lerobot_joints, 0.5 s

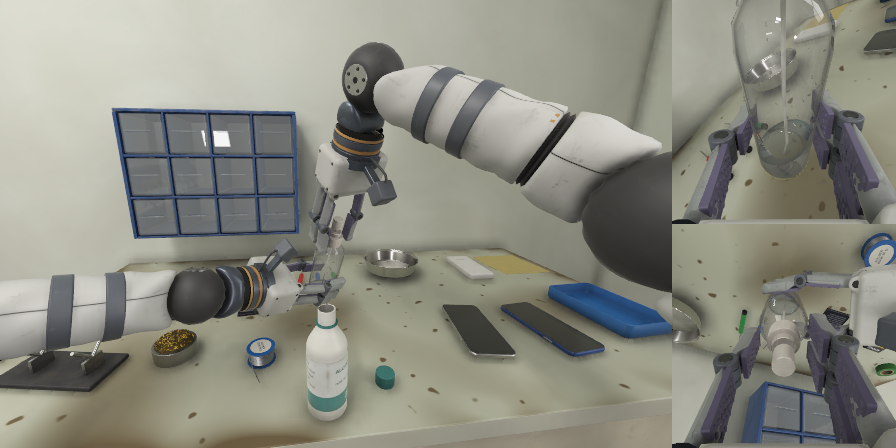R joints 139 11 96 53 94 91 -160, 573 -61 192, 45 14 -88, -40 92 -6, 43. L joints 126 26 69 85 26 4 54, 623 -47 92, 63 -75 -22, -74 -49 -45, 48. Torso joints 394. Camera 147 -11 308, 97 -12 -23, -12 -99 0
{"right_j1.pos": 139.0, "right_j2.pos": 11.1, "right_j3.pos": 96.1, "right_j4.pos": 52.6, "right_j5.pos": 93.7, "right_j6.pos": 91.4, "right_j7.pos": -160.5, "right_grip.pos": 36, "left_j1.pos": 125.8, "left_j2.pos": 26.0, "left_j3.pos": 69.0, "left_j4.pos": 84.7, "left_j5.pos": 25.8, "left_j6.pos": 4.3, "left_j7.pos": 53.6, "left_grip.pos": 40, "t1.pos": 393.9}

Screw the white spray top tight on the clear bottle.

{"right_j1.pos": 139.0, "right_j2.pos": 11.1, "right_j3.pos": 96.1, "right_j4.pos": 52.6, "right_j5.pos": 93.7, "right_j6.pos": 91.4, "right_j7.pos": -160.5, "right_grip.pos": 16, "left_j1.pos": 125.8, "left_j2.pos": 26.0, "left_j3.pos": 69.0, "left_j4.pos": 84.7, "left_j5.pos": 25.8, "left_j6.pos": 4.3, "left_j7.pos": 53.6, "left_grip.pos": 34, "t1.pos": 393.9}
